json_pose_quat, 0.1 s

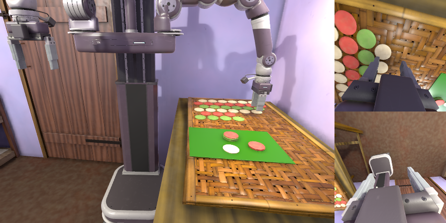R 346 -223 302, 0 0 -100, 0 -100 0, 94. L 79 631 80, 0 0 -100, 100 -7 0, 60. Base. Camera 924 198 377, -93 -1 -37, -2 100 1
{"right": {"position": [0.346, -0.223, 0.302], "rotation": [0.001, 1.000, 0.000, 0.000], "gripper": 0.094}, "left": {"position": [0.079, 0.631, 0.080], "rotation": [0.002, -0.732, -0.681, -0.002], "gripper": 0.060}, "base": [0.000, 0.000, 0.000]}

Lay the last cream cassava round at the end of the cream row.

{"right": {"position": [0.347, -0.223, 0.302], "rotation": [0.000, 1.000, 0.000, -0.001]}, "left": {"position": [0.120, 0.603, 0.085], "rotation": [-0.003, -0.732, -0.681, -0.002], "gripper": 0.062}}
